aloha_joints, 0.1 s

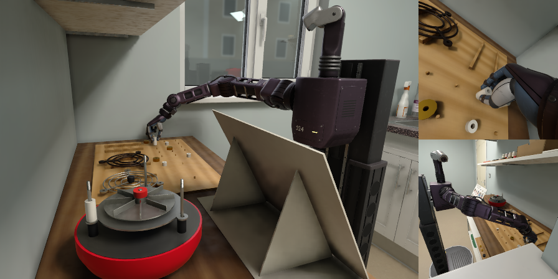R joints -50 98 25 60 124 -35 -16, 441 -612 45, 4 10 -99, 94 -34 0, 9, tips 12 26 104, 21 46 106, 5 49 105, -8 34 53, -18 33 48. Torso joints 634. Base. Camera 858 593 375, -50 -83 -25, -86 51 2
[-0.878, 1.716, 0.431, 1.055, 2.169, -0.613, -0.276, 0.12, 0.012, 0.026, 0.104, 0.021, 0.046, 0.106, 0.005, 0.049, 0.105, -0.008, 0.034, 0.053, -0.018, 0.033, 0.048, 0.634, 0.000, 0.000, 0.000]

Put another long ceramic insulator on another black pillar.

[-0.775, 1.708, 0.420, 1.072, 2.086, -0.686, -0.233, 0.00, 0.015, 0.041, 0.100, 0.018, 0.038, 0.103, 0.005, 0.042, 0.102, -0.008, 0.034, 0.051, -0.017, 0.033, 0.046, 0.634, 0.000, 0.000, 0.000]
